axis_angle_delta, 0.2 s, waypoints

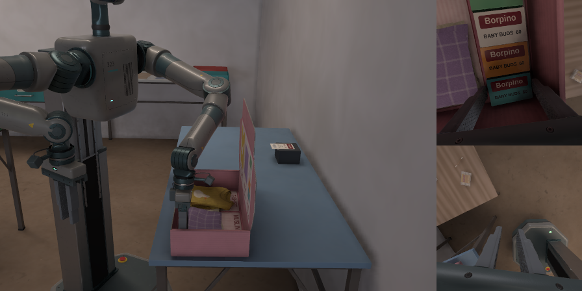R 297 -492 191, 0 1 -100, -98 17 0, 30. L 508 -223 34, 5 -12 -99, 40 -91 13, 91. Base. Camera 1025 -1195 752, -36 87 -34, 92 39 3

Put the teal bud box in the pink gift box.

right position: 0.0 0.0 0.0; rotation: -0.99 -0.10 -0.07 0.1
left position: -0.1 0.4 2.4
base: 0.0 0.0 0.0
